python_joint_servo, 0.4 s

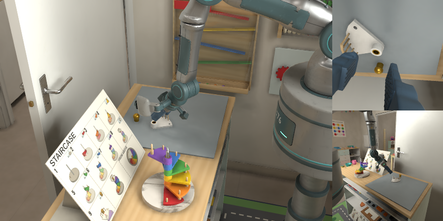R joints 23 67 108 35 -35 -5, 548 -304 97, 36 -51 -78, 80 59 -1, 46. Torso joints 391. Base. Camera 711 1055 1044, -12 -82 -56, -99 15 -1
arm.servo_j([0.395, 1.168, 1.889, 0.612, -0.605, -0.091])
arm.gripper.move(0.046)
torso.move(0.391)
base.move(0.000, 0.000, 0.000)

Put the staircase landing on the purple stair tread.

arm.servo_j([0.389, 1.198, 1.866, 0.719, -0.654, -0.079])
